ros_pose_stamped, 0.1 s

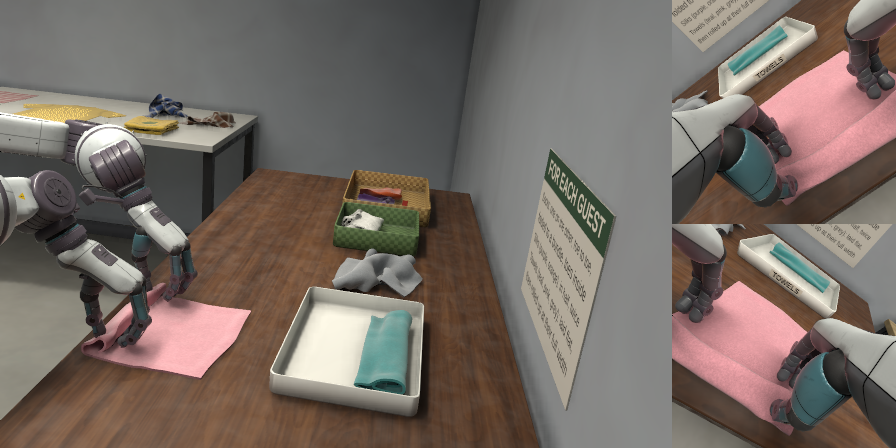R 758 -12 835, -6 2 -100, 100 5 -5, 29, tips 22 33 153, 30 82 155, 5 82 154. L 763 168 835, -6 -2 -100, -99 10 6, 29, tips 22 -34 153, 30 -82 155, 6 -83 154. Base. Camera 1219 -923 1402, -10 94 -33, 99 14 9
right_pose: {position: {x: 0.7577, y: -0.0123, z: 0.8353}, orientation: {x: -0.690, y: -0.724, z: 0.013, w: 0.026}}
right_gripper: {position: 0.0286}
right_thumb: {thumb_x: 0.0217, thumb_y: 0.0331, thumb_z: 0.1533}
right_index: {index_x: 0.0295, index_y: 0.0823, index_z: 0.1547}
right_middle: {middle_x: 0.0055, middle_y: 0.0820, middle_z: 0.1544}
left_pose: {position: {x: 0.7634, y: 0.1679, z: 0.8349}, orientation: {x: 0.672, y: -0.740, z: -0.014, w: 0.030}}
left_gripper: {position: 0.0287}
left_thumb: {thumb_x: 0.0215, thumb_y: -0.0336, thumb_z: 0.1532}
left_index: {index_x: 0.0303, index_y: -0.0825, index_z: 0.1550}
left_middle: {middle_x: 0.0060, middle_y: -0.0829, middle_z: 0.1542}
base: {forward: 0.0000, left: 0.0000, turn_left: 0.000}

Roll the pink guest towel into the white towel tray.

right_pose: {position: {x: 0.7630, y: -0.0115, z: 0.8374}, orientation: {x: -0.690, y: -0.724, z: -0.006, w: -0.005}}
right_gripper: {position: 0.0287}
right_thumb: {thumb_x: 0.0218, thumb_y: 0.0334, thumb_z: 0.1534}
right_index: {index_x: 0.0295, index_y: 0.0821, index_z: 0.1547}
right_middle: {middle_x: 0.0055, middle_y: 0.0824, middle_z: 0.1548}
left_pose: {position: {x: 0.7688, y: 0.1671, z: 0.8369}, orientation: {x: 0.673, y: -0.740, z: 0.007, w: -0.004}}
left_gripper: {position: 0.0284}
left_thumb: {thumb_x: 0.0215, thumb_y: -0.0329, thumb_z: 0.1534}
left_index: {index_x: 0.0302, index_y: -0.0819, index_z: 0.1547}
left_middle: {middle_x: 0.0060, middle_y: -0.0825, middle_z: 0.1547}
base: {forward: 0.0001, left: 0.0000, turn_left: 0.000}
